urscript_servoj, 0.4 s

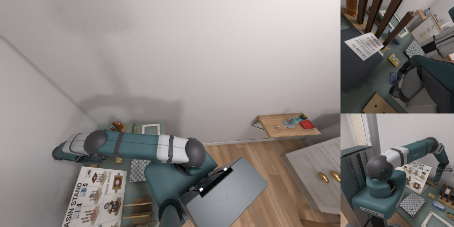R joints -54 75 54 77 167, 402 458 86, 0 23 -97, -42 -88 -21, 5, tips 18 32 107, 18 59 109, 7 45 63. Torso joints 788. Base. Head -32 56. Camera 0 135 908, 48 -30 -83, -53 -85 0
servoj([-0.9422, 1.3029, 0.9384, 1.3401, 2.9170])
rq_move(242)
set_thumb([0.018, 0.032, 0.107])
set_index([0.018, 0.059, 0.109])
set_middle([0.007, 0.045, 0.063])
set_torso([0.788])
set_base([0.000, 0.000, 0.0000])
set_head([-0.5640, 0.9739])

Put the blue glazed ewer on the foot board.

servoj([-0.9445, 1.1283, 1.1237, 1.4288, 2.9227])
rq_move(255)
set_thumb([0.018, 0.036, 0.105])
set_index([0.019, 0.052, 0.105])
set_base([0.000, 0.000, -0.0001])
